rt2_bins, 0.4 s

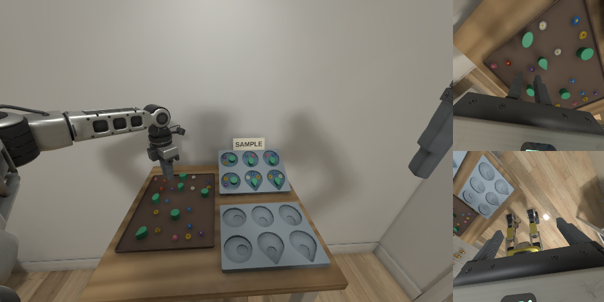R 344 -138 334, 0 0 -100, 0 -100 0, 110. L 460 435 71, 0 0 -100, -32 -95 0, 23. Base. Camera 121 40 431, 78 39 -49, 44 -90 0

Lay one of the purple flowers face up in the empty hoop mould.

0 128 128 128 128 128 128 0 128 119 110 127 127 66 201 128 128 128
